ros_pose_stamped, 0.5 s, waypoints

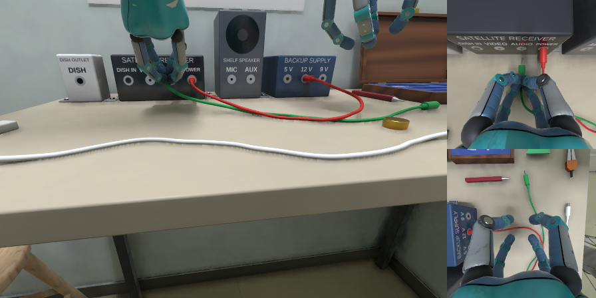R 490 -229 110, 5 -46 -89, -76 57 -33, 38, tips 0 -26 123, 26 0 123, 0 26 123, -26 0 123. L 536 70 54, 56 4 -83, 65 -64 41, 0, tips 0 4 120, 6 0 120, 0 -9 123, -9 0 123. Base. Head -3 23. Camera 174 -5 70, 92 -5 -39, -5 -100 0
right_pose: {position: {x: 0.4902, y: -0.2292, z: 0.1098}, orientation: {x: 0.409, y: -0.881, z: 0.224, w: 0.077}}
right_gripper: {position: 0.0385}
right_thumb: {thumb_x: 0.0000, thumb_y: -0.0258, thumb_z: 0.1230}
right_index: {index_x: 0.0257, index_y: 0.0000, index_z: 0.1233}
right_middle: {middle_x: 0.0000, middle_y: 0.0261, middle_z: 0.1234}
right_ring: {ring_x: -0.0260, ring_y: 0.0000, ring_z: 0.1231}
left_pose: {position: {x: 0.5364, y: 0.0704, z: 0.0541}, orientation: {x: 0.864, y: 0.409, z: 0.272, w: 0.107}}
left_gripper: {position: 0.0000}
left_thumb: {thumb_x: 0.0000, thumb_y: 0.0040, thumb_z: 0.1199}
left_index: {index_x: 0.0058, index_y: 0.0000, index_z: 0.1203}
left_middle: {middle_x: 0.0000, middle_y: -0.0087, middle_z: 0.1226}
left_ring: {ring_x: -0.0090, ring_y: 0.0000, ring_z: 0.1228}
base: {forward: 0.0000, left: 0.0000, turn_left: 0.000}
head: {pan: -0.051, tilt: 0.399}

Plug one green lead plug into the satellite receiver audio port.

right_pose: {position: {x: 0.4903, y: -0.2292, z: 0.1097}, orientation: {x: 0.409, y: -0.881, z: 0.224, w: 0.077}}
right_gripper: {position: 0.0387}
right_thumb: {thumb_x: 0.0000, thumb_y: -0.0255, thumb_z: 0.1231}
right_index: {index_x: 0.0256, index_y: 0.0000, index_z: 0.1234}
right_middle: {middle_x: 0.0000, middle_y: 0.0260, middle_z: 0.1234}
right_ring: {ring_x: -0.0264, ring_y: 0.0000, ring_z: 0.1233}
left_pose: {position: {x: 0.5485, y: 0.0718, z: 0.0519}, orientation: {x: 0.858, y: 0.420, z: 0.276, w: 0.104}}
left_thumb: {thumb_x: 0.0000, thumb_y: -0.0110, thumb_z: 0.1088}
left_index: {index_x: -0.0187, index_y: 0.0000, index_z: 0.1009}
left_middle: {middle_x: 0.0000, middle_y: 0.0203, middle_z: 0.0986}
left_ring: {ring_x: 0.0205, ring_y: 0.0000, ring_z: 0.0993}
base: {forward: 0.0001, left: 0.0000, turn_left: 0.000}
